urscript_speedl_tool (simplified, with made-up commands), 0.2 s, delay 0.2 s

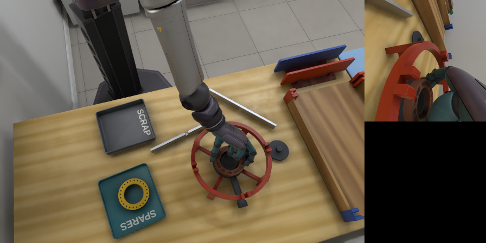R 142 744 218, -3 82 -57, 100 0 -5, 82, tips 17 -2 126, 24 95 126, 6 96 125, -10 40 59, -21 39 53. Camera 807, 0 91 41, 100 0 0

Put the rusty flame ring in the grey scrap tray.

speedl(in_tool([-0.001, -0.003, -0.004, 0.00, 0.00, 0.00]), a=5)
rq_move(76)
set_thumb([-0.008, 0.001, 0.000])
set_index([0.000, 0.000, 0.000])
set_middle([0.000, 0.000, 0.000])
set_ring([0.001, 0.003, -0.007])
set_little([-0.002, 0.005, -0.004])
